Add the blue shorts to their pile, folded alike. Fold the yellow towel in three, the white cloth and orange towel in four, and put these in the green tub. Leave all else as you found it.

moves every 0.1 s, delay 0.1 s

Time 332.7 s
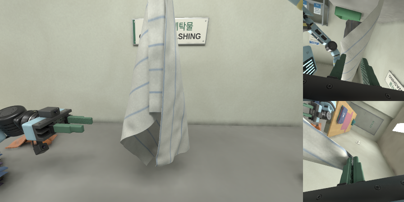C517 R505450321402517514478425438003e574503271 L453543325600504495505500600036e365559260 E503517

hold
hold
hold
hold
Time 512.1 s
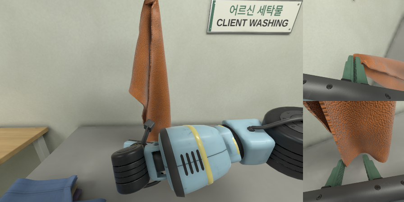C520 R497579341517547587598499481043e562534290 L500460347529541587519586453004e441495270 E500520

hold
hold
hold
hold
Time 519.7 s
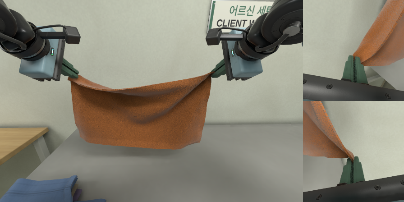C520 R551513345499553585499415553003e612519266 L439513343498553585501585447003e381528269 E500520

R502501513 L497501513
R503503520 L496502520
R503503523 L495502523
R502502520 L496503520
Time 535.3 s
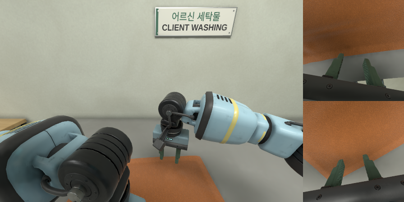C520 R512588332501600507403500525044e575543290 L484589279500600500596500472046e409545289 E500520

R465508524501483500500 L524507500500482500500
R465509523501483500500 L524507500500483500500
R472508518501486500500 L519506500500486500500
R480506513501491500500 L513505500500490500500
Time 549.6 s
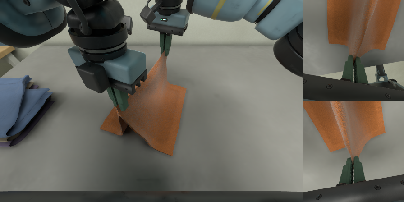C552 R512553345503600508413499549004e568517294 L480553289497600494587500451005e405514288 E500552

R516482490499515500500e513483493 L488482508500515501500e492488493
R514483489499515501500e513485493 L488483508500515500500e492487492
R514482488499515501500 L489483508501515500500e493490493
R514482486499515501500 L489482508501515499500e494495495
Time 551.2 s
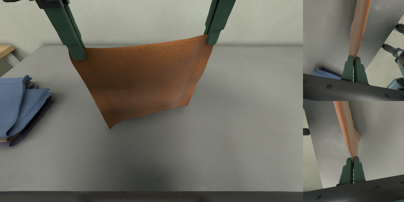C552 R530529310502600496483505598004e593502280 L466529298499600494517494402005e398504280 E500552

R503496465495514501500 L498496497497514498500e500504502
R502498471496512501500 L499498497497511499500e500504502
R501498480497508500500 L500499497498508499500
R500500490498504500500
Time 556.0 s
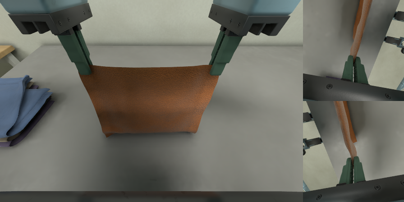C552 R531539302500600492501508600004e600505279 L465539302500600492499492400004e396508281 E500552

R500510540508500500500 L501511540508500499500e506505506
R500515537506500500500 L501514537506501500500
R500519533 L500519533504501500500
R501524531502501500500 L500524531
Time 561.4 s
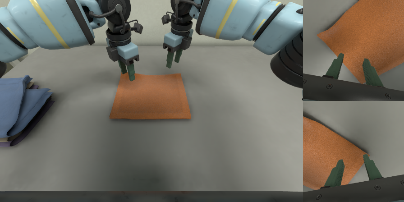C552 R520573358497600504574500567049e570525295 L477573335500600500570500428050e412526293 E500552

R487504499501517501500 L514504480499482500500
R485505499501517500500e490497501 L514506480500482500500
R484507499501516500503 L515507479500482500503
R483508499500516500500 L516508479499482500500
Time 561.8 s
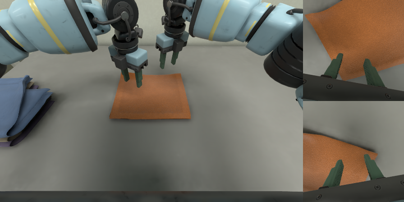C552 R514575357498600506590499543052e565525295 L484575325500600500588500452052e413526293 E500552

R483509499500517501500 L517509479499482500500
R482511499501517501500 L518511479500482500500
R481512499501517500503 L518512478500482500503
R480513498501516500500 L519513478499482500500
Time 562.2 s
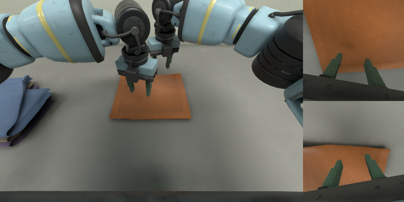C552 R507579357498600508597500522055e559527296 L490579317500600500597500474056e416527294 E500552

R480513498501516500500 L519514479499483499500
R485512499500513500500 L515512483500486500500
R489508500500509500500 L510508488500490500500
R494504500 L505504494
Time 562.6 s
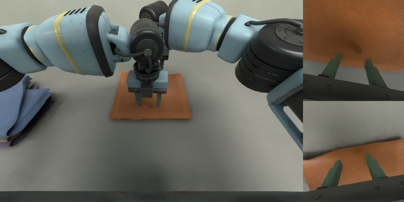C552 R500584356500600508600500501055e552529296 L497584309500600500600500497055e421528295 E500552

L502501498
hold
hold
R500505500 L499506501e500500500
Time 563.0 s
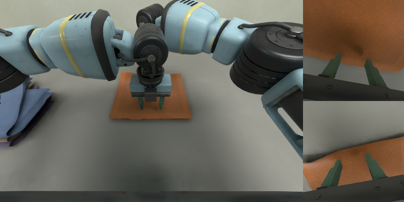C552 R499585356500600508600500499055e552529296 L498585308500600500600500499055e421529295 E500552

R499510501 L499511501e499501500
R499513501 L499514501e500506501
R499511501 L499512501e500508501
R500507501 L499508500e498504500
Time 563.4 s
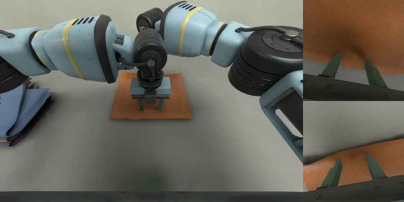C552 R498588356500600508600500499055e551531296 L498589308500600500600500499055e421530296 E500552

hold
hold
L500500500
R500500500
R500502500 L500502500
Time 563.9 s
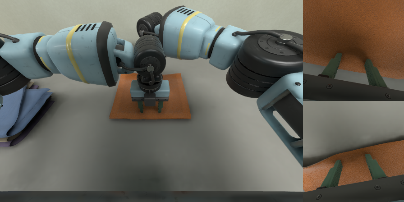C552 R498590357500600508600500499055e551532296 L498591308500600500600500499055e421530296 E500552

R500505500 L500504500
R500506500 L500506500
R500506500 L500506500
hold
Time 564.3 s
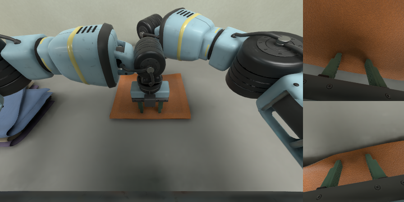C552 R498591357500600509600500499055e551533296 L498592309500600500600500499055e421531296 E500552

hold
hold
R500504500500500500493 L500504500500500500493
hold
hold
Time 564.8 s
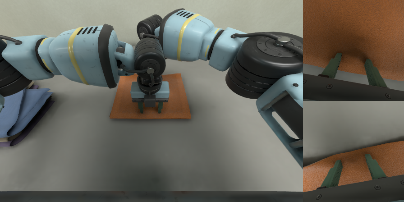C552 R498592357500600509600500499049e551533296 L498592309500600500600500499049e421531296 E500552

hold
R500504500499500500493 L500504500499500500493
hold
R500504500500500500500
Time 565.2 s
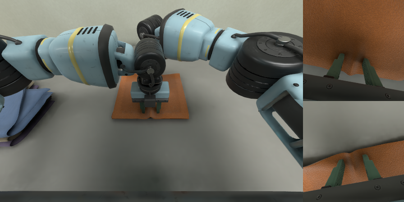C552 R498592357500600509600500499042e551533296 L498592309500600500600500499043e421531296 E500552

hold
hold
hold
R500504500499500500492 L500504500500500500492
hold
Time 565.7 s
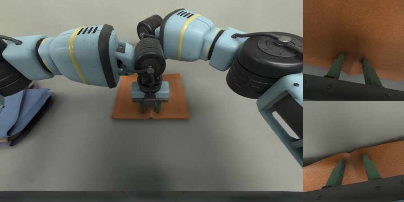C552 R498592357500600509600500499042e551533296 L498592309500600500600500499043e421531296 E500552

R500504500500500500500
hold
R500504500500500500493 L500504500500500500491
hold
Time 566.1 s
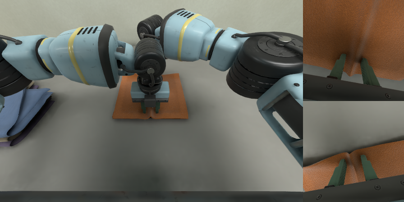C552 R498592357500600509600500499029e551533296 L498592309500600500600500499030e421531296 E500552

hold
hold
R500504501499500500492 L500504500499500500492
hold
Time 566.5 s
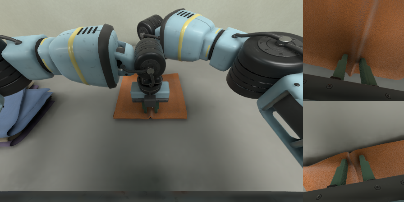C552 R498592357500600509600500499021e551533296 L498592309500600500600500499022e421531296 E500552

hold
hold
R500504500500500500492 L500504501500500500490
L500504501500500500490
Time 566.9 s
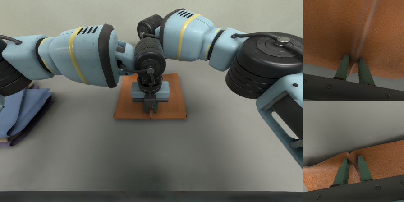C552 R498592357499600509600501499015e551533296 L498592309500600500600500499016e421531296 E500552

L499505500
hold
R501504500500500499492 L499505500499500500492
R501504500500500499492 L499505500499500500492
R500504501500500500495 L499506500499500500494
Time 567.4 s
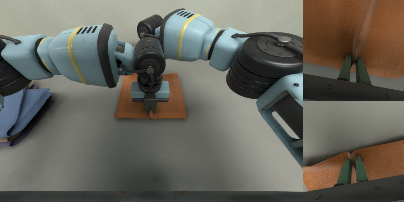C552 R498592357500600509600500499010e551533296 L498592309500600500600500499012e421531296 E500552

R500504501500500500495 L500506500500500501494
R500504501500500500495 L500506500500500501494
hold
hold
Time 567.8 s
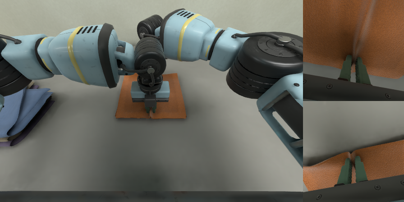C552 R498592357500600509600501499010e551533297 L498591309500600501600500499011e421531296 E500552

hold
L499506500499500500500
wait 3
R501494500 L499496500499501500500
R502484500500501499500 L499485499499502500500
R503473500500504499500 L498474499500505500495
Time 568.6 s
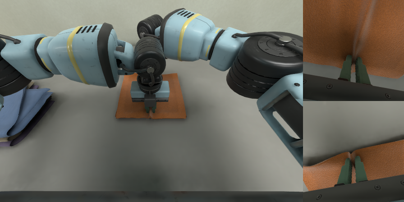C552 R498590357500600509600500498009e552531296 L498589308500600500600500498008e421529295 E500552

R505468499499508500500 L495468498500508500500
R510466497500512500500 L492465498500511500500
R515470496500514500500 L489469498500514500500
R516473495500515500500 L488473499500515500500
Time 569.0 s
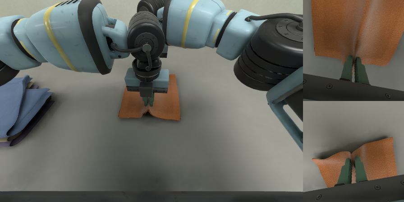C552 R501576356501600509599500485009e555524295 L495576308500600500599500486007e418523294 E500552

R515476494499515500500 L488476500500515500500
R513478492499515500500 L489478500500515500500
R513479492499516501500 L489480500500515500500
R513481490499515501500 L489481501500515500500
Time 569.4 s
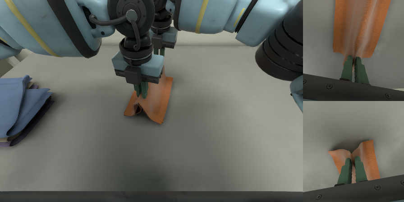C552 R508566353503600508593500464009e561518294 L490566308500600500593500464007e413520292 E500552

R513482489499515501500 L489482501500515500500
R512483488499515500500 L489483501500515501500
R511484488498515501500 L489484501500515501500
R511485487498515501500 L490485501500516500500e493494496
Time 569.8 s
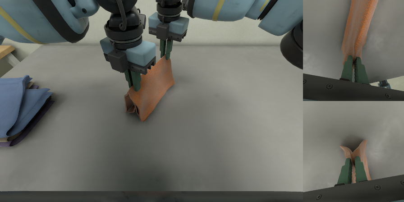C552 R513558348503600506583501445009e568513292 L485558308500600500583500445007e410518291 E500552

R510485486499515501500e514487494 L491485501500516500500e493493496
R509485485499515500500 L491485501501515500500e494494496
R509485485499515500500 L492485501500515500500e495490495
R507486485499515501500 L493485502500515500500e495485493
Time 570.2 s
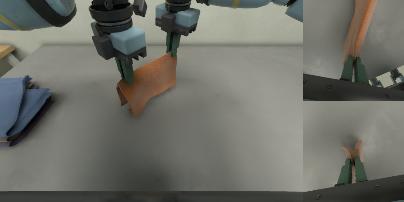C552 R517552342503600504569501428009e574508290 L481552309500600500568500427007e408514289 E500552

R506485485499516501500 L493485503500515500500e496487494
R505485484499515501500 L494485502500515501500
R505485484499515501500 L494485502501515500500
R506486483499515500500 L494486503501515500500
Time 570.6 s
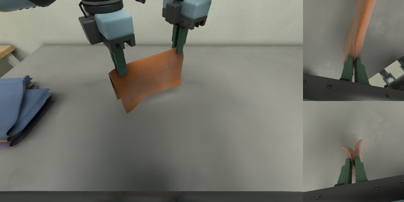C552 R519546335502600502551501414009e579504287 L479546310500600500551500414007e407511287 E500552

R505486482499515500500 L494486503500515500500e499491496
R504486481499515501500 L495486503500515500500e499487494
R504486480500515501500 L496486504500515500500e500489495
R504487480500515501500 L496487504500515500500
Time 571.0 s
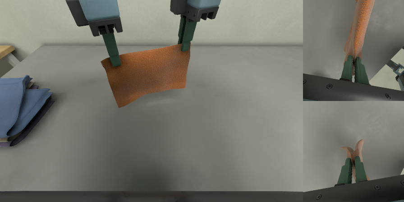C552 R522539326501600501528501404009e583500283 L476539312500600500528500404007e406507285 E500552

R503487480499515501500 L496487504501515500500
R502487479499515501500 L496488505501515500500
R502488479500515501500 L497488505500514501500
R501490483500512500500 L498490504500511501500
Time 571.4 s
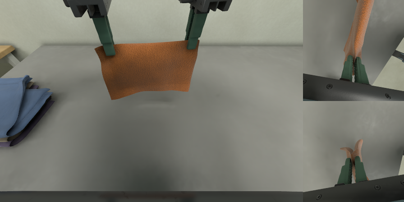C552 R522534318500600501510500400009e588496279 L475534313500600500509500400007e408506285 E500552

R501494488499508500500 L499493503500508500500
R500497494499505500500
L500500500500502500500
hold
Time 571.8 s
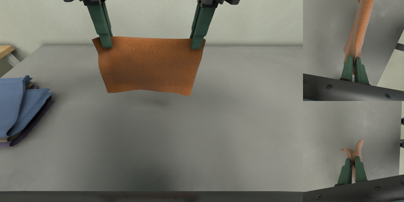C552 R523532314500600500499500400009e588494278 L474532314500600499499499400007e408505285 E500552

L500500500
hold
hold
hold
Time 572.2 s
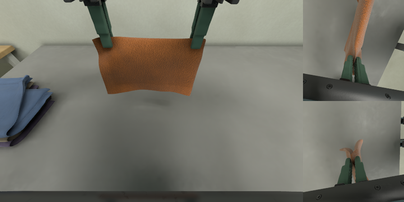C552 R523532314500600500499500400009e588494278 L475532314500600500499500400007e408505285 E500552

hold
hold
hold
hold
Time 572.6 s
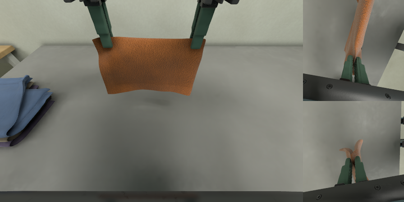C552 R523532314500600500499500400009e588494278 L475532314500600500499500400007e408505285 E500552

hold
hold
hold
hold
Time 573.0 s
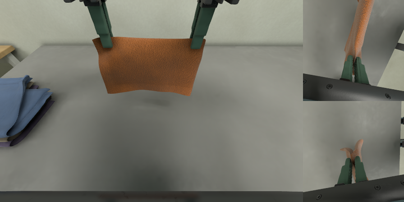C552 R523532314500600500499500400009e588494278 L475532314500600500499500400007e408505285 E500552

hold
hold
hold
hold
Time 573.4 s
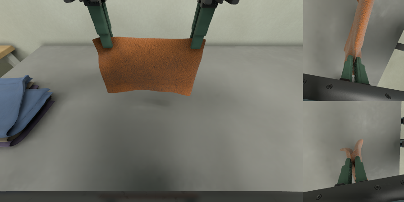C552 R523532314500600500499500400009e588494278 L475532314500600500499500400007e408505285 E500552

hold
hold
hold
hold
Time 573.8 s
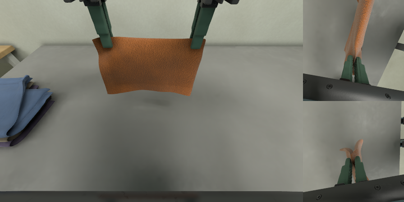C552 R523532314500600500499500400009e588494278 L475532314500600500499500400007e408505285 E500552

hold
hold
hold
hold
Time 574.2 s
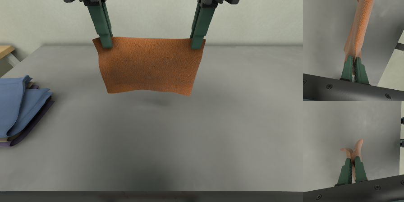C552 R523532314500600500499500400009e588494278 L475532314500600500499500400007e408505285 E500552

B500498500
B500496500
B500494500
B500493500
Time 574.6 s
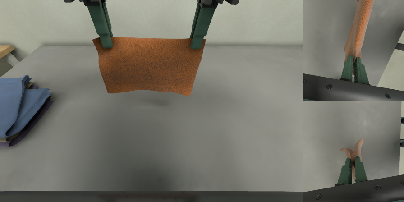C552 R523532314500600500499500400009e588494278 L475532314500600500499500400007e408505285 E500552

B500492500
B499490500
B499488500
B500487500
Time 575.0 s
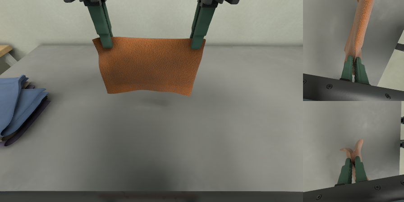C552 R523532314500600500499500400009e588494278 L475532314500600500499500400007e407505285 E500552

B500486500
B499484500
B499483500
B499481500
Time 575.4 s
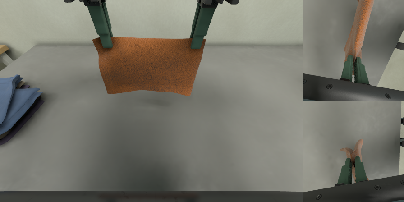C552 R523532314500600500499500400009e587494278 L475532314500600500499500400007e407505285 E500552

B499480500
B499479500
B500478499
B500476499
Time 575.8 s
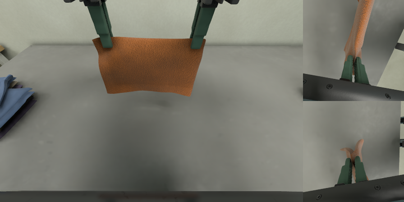C552 R523532314500600500499500400009e589494278 L475532314500600500499500400007e408505285 E500552

B499474500
B499473500
B499472500
B499472500
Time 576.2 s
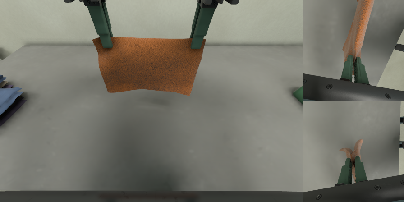C552 R523532314500600500499500400009e588494278 L475532314500600500499500400007e408505285 E500552

B499471500
B499469500
B499468500
B499467500
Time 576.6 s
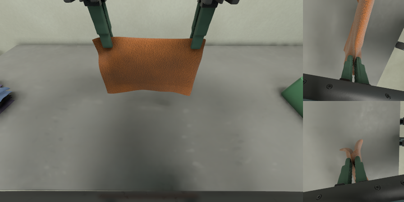C552 R523532314500600500499500400009e588494278 L475532314500600500499500400007e408505285 E500552

B498466499
B498465499
B499464500
B499463500
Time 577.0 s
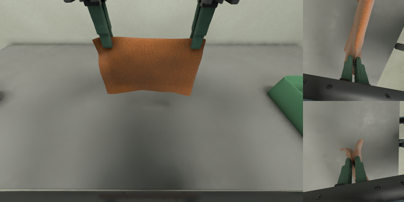C552 R523532314500600500499500400009e586494278 L475532314500600500499500400007e406505285 E500552

B499463500
B499463500
B499462500
B498461500
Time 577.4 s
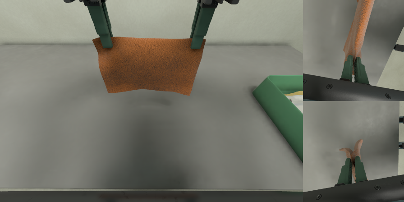C552 R523532314500600500499500400009e586494278 L475532314500600500499500400007e406505285 E500552

B498460500
B498460499
B499460499
B499460500
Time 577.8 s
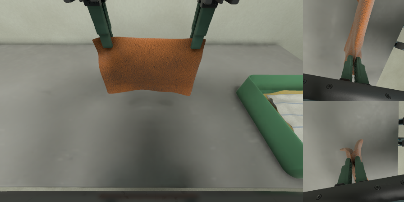C552 R523532314500600500499500400009e588494278 L474532314500600500499500400007e408505285 E500552

B499459500
B498458500
B498458500
B498458500
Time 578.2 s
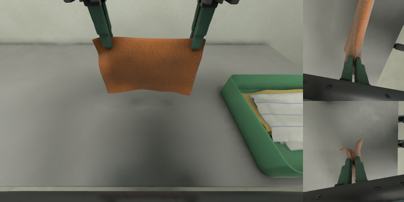C552 R523532314500600500499500400009e588494278 L475532314500600500499500400007e408505285 E500552

B499459499
B499458499
B499458500
B498458500
